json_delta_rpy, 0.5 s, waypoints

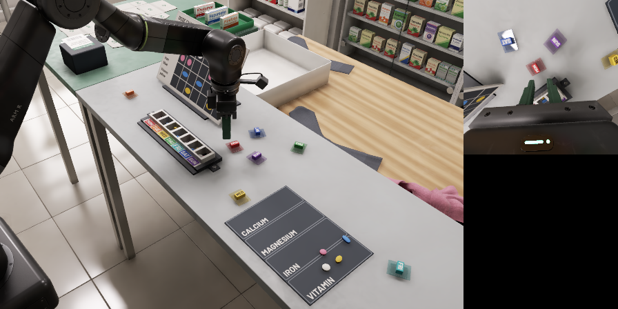R 694 -74 69, 0 0 -100, -67 -74 0, 25. Base. Camera 80 -722 729, 54 55 -64, 71 -70 -1

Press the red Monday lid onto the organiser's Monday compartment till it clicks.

{"arm": {"position": {"x": 27.2, "y": -8.1, "z": -8.0}, "rotation": {"roll": 0.2, "pitch": 0.2, "yaw": 20.8}}}
